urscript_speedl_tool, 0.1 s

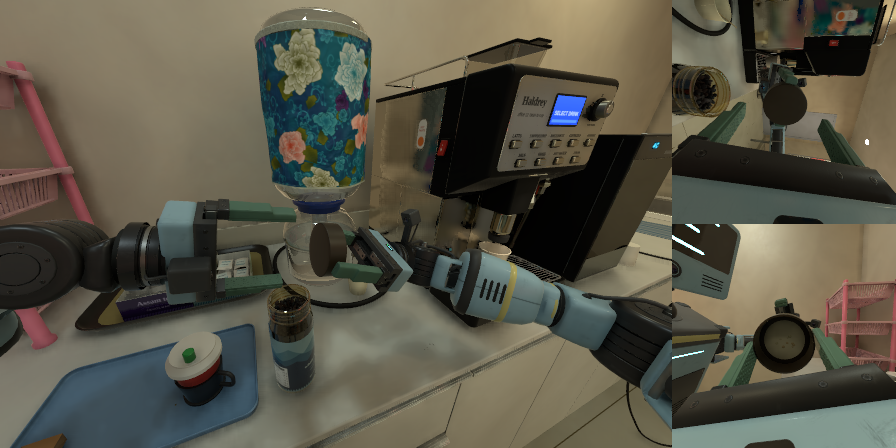R -7 159 292, -81 -39 -43, -37 -22 90, 76. L -76 146 263, 89 19 41, 26 -96 -12, 101. Base. Head -17 22. Camera 433, 0 38 93, 100 0 0

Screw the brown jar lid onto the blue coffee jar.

speedl(in_tool([0.000, 0.000, 0.000, 0.00, 0.00, 0.00]), a=5) # right
rq_move(90) # right
speedl(in_tool([0.005, 0.003, 0.132, 0.00, 0.00, 0.00]), a=5) # left
rq_move(20) # left
set_base([0.000, 0.000, 0.00])
set_head([0.00, 0.00])
